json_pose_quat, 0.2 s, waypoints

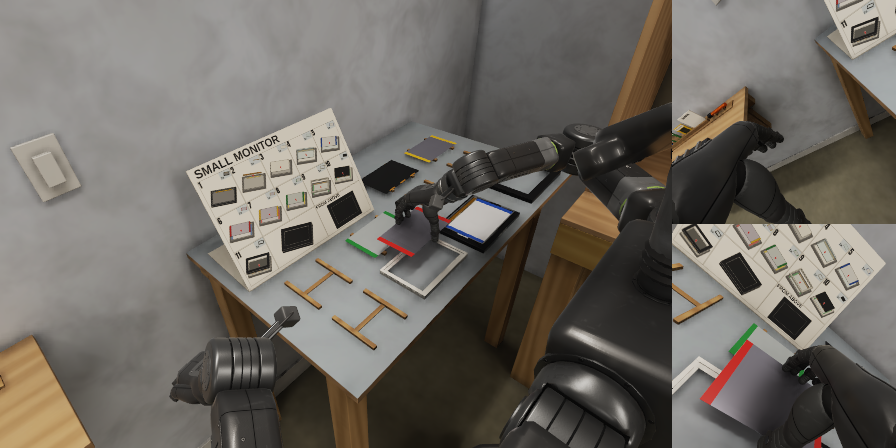R 495 -148 68, 6 0 -100, 100 3 6, 87, tips 15 -4 125, 21 96 125, 5 100 125, -12 92 122, -28 93 108. L 439 419 103, 0 0 -100, -99 -17 0, 96, tips 15 12 123, 21 -106 124, 4 -106 125, -13 -107 122, -28 -104 102. Base. Camera 47 508 706, 59 -52 -62, -70 -71 -7
{"right": {"position": [0.495, -0.148, 0.068], "rotation": [0.022, 0.696, 0.717, 0.020], "gripper": 0.087, "thumb": [0.015, -0.004, 0.125], "index": [0.021, 0.096, 0.125], "middle": [0.005, 0.100, 0.125], "ring": [-0.012, 0.092, 0.122], "little": [-0.028, 0.093, 0.108]}, "left": {"position": [0.439, 0.419, 0.103], "rotation": [0.000, -0.766, 0.643, -0.003], "gripper": 0.096, "thumb": [0.015, 0.012, 0.123], "index": [0.021, -0.106, 0.124], "middle": [0.004, -0.106, 0.125], "ring": [-0.013, -0.107, 0.122], "little": [-0.028, -0.104, 0.102]}, "base": [0.000, 0.000, 0.000]}

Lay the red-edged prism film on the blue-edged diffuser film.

{"right": {"position": [0.474, -0.204, 0.067], "rotation": [0.015, 0.693, 0.721, 0.012], "gripper": 0.072, "thumb": [0.014, 0.000, 0.125], "index": [0.021, 0.095, 0.125], "middle": [0.004, 0.096, 0.125], "ring": [-0.012, 0.091, 0.122]}, "left": {"rotation": [0.001, -0.766, 0.643, -0.002]}}
